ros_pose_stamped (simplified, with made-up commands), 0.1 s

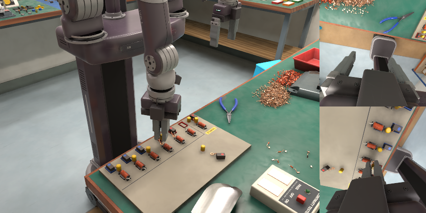R 388 -184 52, 0 0 -100, -87 -50 0, 11. L 288 215 202, -1 0 -100, 0 -100 0, 94. Base. Camera 819 -596 526, -61 58 -54, 69 72 -1
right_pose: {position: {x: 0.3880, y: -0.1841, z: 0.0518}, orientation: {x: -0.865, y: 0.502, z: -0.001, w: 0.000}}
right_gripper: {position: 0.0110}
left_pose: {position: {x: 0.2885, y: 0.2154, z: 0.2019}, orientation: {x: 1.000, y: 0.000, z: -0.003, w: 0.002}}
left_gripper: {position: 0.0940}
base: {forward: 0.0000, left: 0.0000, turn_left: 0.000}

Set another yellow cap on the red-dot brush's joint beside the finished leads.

right_pose: {position: {x: 0.3881, y: -0.1848, z: 0.0500}, orientation: {x: -0.865, y: 0.502, z: -0.001, w: 0.001}}
right_gripper: {position: 0.0068}
left_pose: {position: {x: 0.2886, y: 0.2154, z: 0.2018}, orientation: {x: 1.000, y: 0.000, z: -0.003, w: 0.001}}
base: {forward: 0.0001, left: 0.0000, turn_left: 0.000}
